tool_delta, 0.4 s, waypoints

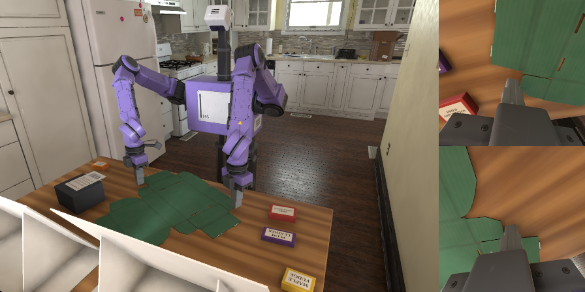R -316 557 924, 0 100 -1, -65 0 76, 0. L 51 543 755, 1 100 0, -66 1 75, 0. Base. Camera 582, -1 41 91, 100 1 0

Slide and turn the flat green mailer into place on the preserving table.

R500499500499499500501 L503500514500501500501 B500500500
